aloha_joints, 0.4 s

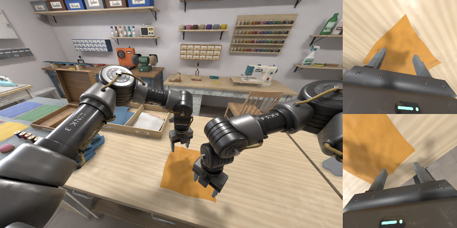R joints 105 7 -106 125 -70 4 59, 377 -62 947, 0 0 -100, -52 -85 0, 72. L joints 106 5 -117 88 -65 17 26, 543 67 947, 0 0 -100, 54 -84 0, 73. Torso joints 736. Base. Camera 136 20 1450, 80 19 -57, 23 -97 0
[1.854, 0.090, -2.038, 1.543, -1.139, 0.294, 0.446, 0.66, 1.832, 0.115, -1.855, 2.185, -1.219, 0.071, 1.023, 0.66, 0.736, 0.000, 0.000, 0.000]

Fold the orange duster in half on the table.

[1.846, -0.036, -2.105, 1.347, -1.089, 0.388, 0.100, 0.74, 1.818, 0.025, -1.855, 2.092, -1.213, 0.082, 0.733, 0.73, 0.736, 0.000, 0.000, 0.000]
